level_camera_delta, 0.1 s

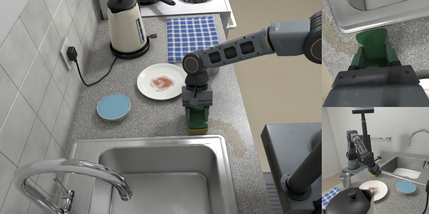R 80 698 515, 0 89 -46, -100 1 1, 49. Camera 724, -5 78 63, 100 6 0

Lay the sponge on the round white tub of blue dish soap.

R468490502500506500498
